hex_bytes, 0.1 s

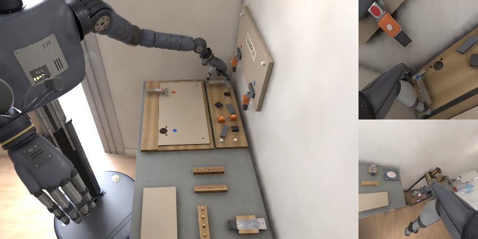R -220 481 272, 0 100 0, 77 0 -63, 96, tips 15 -12 123, 21 106 124, 4 106 125, -13 107 122, -28 104 102. L 190 877 1125, 0 100 0, -100 0 -3, 68, tips 15 10 124, 15 -103 125, 6 -44 74, -10 -40 66, -21 -39 60. Base. Camera 1783, -1 72 69, 100 1 0

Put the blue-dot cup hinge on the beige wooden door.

80080080080080080000080080080080080080080080080080080080080080080080080182B8008008004B2800800800800800800800800800800800800800800800800800800
